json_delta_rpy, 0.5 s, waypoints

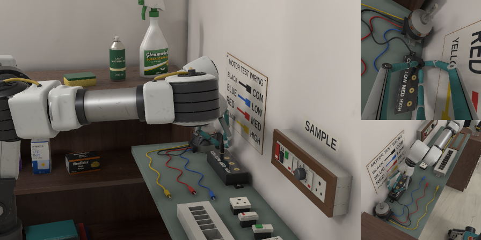R 668 46 73, 41 34 -85, 88 -40 26, 19, tips 0 -17 199, 14 8 199, -13 8 199. Camera -2 -1329 673, 34 88 -33, 93 -35 2

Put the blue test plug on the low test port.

{"arm": {"position": {"x": -13.6, "y": -21.6, "z": 20.0}, "rotation": {"roll": -3.3, "pitch": 2.3, "yaw": 0.5}, "grip": 0.13, "thumb": {"thumb_x": 0.0, "thumb_y": -2.2, "thumb_z": 0.2}, "index": {"index_x": 2.6, "index_y": 1.6, "index_z": 0.3}, "middle": {"middle_x": -2.8, "middle_y": 1.4, "middle_z": 0.2}}}
